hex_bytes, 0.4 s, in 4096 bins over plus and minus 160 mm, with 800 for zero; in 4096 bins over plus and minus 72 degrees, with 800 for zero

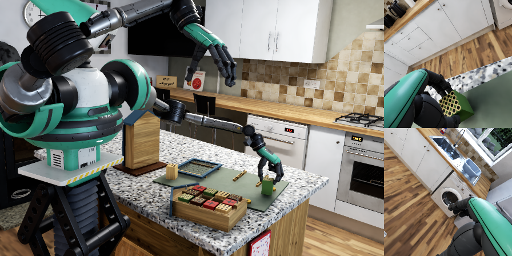R 48 82 899, 0 100 0, 89 0 -46, 96, tips 15 -12 123, 21 106 124, 4 106 125, -13 107 122, -28 104 102. L 344 532 1389, -1 100 -1, -93 0 37, 38, tips 15 -18 124, 24 -71 126, 6 -70 125, -10 -40 63, -21 -39 57. Base. Camera 608, 1 23 97, 100 -5 0

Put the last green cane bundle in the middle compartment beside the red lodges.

80080080080080080000080080080080080080080080080080080080080080080086494258E7FD7FC971C308017F480080080D7FE8008008008028017D57FB7F97D9800800800
